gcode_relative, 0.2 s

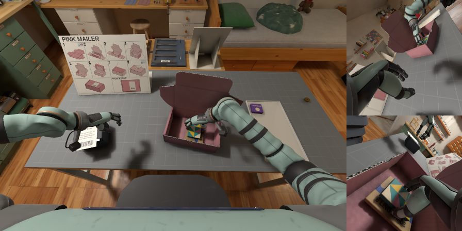R 391 -103 31, 0 0 -100, 23 97 0, 53, tips 13 8 104, 18 73 105, 3 74 105. L 351 240 126, 11 -14 -98, -63 75 -18, 30, tips 13 -18 105, 18 -60 105, 4 -60 105. Base. Head 0 55. Camera 82 1 625, 54 0 -84, 0 -100 0

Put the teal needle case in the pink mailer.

T1 G91 G1 X-0.1 Y-0.4 Z-2.8 A0.0 B0.0 C0.0 S38.4
T1 M100 (middle) 0.5 -1.0 -0.4
T2 G91 G1 X0.0 Y0.0 Z0.0 A0.0 B0.0 C0.0 S30.2
